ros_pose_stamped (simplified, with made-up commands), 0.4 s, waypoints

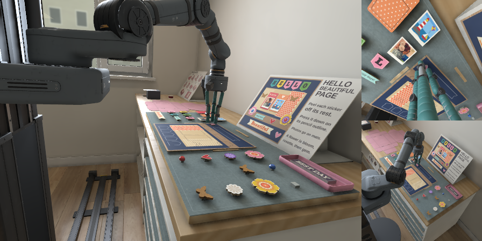R 591 237 45, -1 -1 -100, 100 2 -1, 25. Base. Camera 218 -561 251, 26 93 -25, 97 -25 7
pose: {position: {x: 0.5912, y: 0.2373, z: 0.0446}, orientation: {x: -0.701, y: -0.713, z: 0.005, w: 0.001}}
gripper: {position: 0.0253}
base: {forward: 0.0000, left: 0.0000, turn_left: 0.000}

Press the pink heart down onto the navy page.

pose: {position: {x: 0.5885, y: 0.2445, z: 0.0376}, orientation: {x: -0.704, y: -0.710, z: 0.005, w: 0.001}}
gripper: {position: 0.0197}
base: {forward: 0.0000, left: -0.0006, turn_left: 0.000}
